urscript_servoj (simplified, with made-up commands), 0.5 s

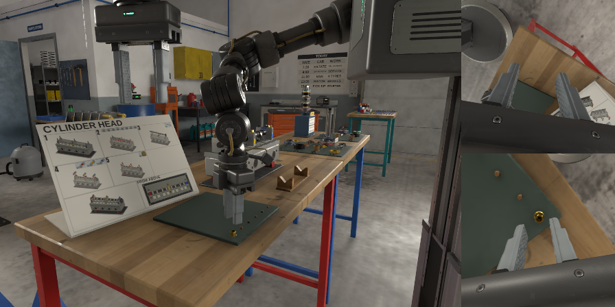R joints 72 -9 -114 87 -68 -16 140, 378 40 50, 0 0 -100, -72 69 0, 30. L joints 119 40 -118 124 -71 14 -97, 447 281 335, 0 1 -100, 100 5 0, 48. Torso joints 933. Base. Camera 196 679 343, 27 -94 -21, -96 -28 0
right: servoj([1.2636, -0.1583, -1.9879, 1.5192, -1.1906, -0.2862, 2.4506])
right: rq_move(185)
left: servoj([2.0854, 0.7007, -2.0677, 2.1585, -1.2391, 0.2389, -1.6900])
left: rq_move(145)
set_torso([0.933])
set_base([0.000, 0.000, 0.0000])

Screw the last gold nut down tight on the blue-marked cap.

right: servoj([1.2493, -0.1667, -1.9993, 1.4897, -1.1735, -0.2849, 2.4126])
left: servoj([2.0850, 0.7020, -2.0681, 2.1583, -1.2387, 0.2388, -1.6914])
set_base([0.000, 0.000, -0.0001])
